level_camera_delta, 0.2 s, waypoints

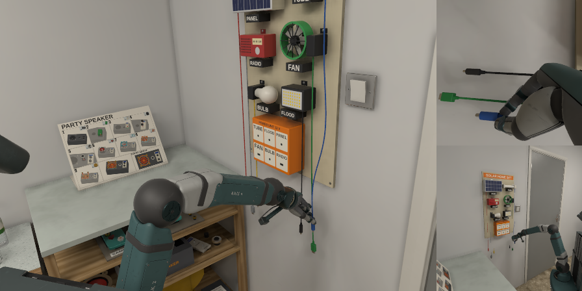R 249 620 917, 65 75 -7, 15 -3 99, 0, tips 15 38 124, 16 55 126, 6 44 64. Base. Camera 1454, -3 36 93, 100 7 0

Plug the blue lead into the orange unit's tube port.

R427466497519487468501t501511497i502489497m500501499 B500500500
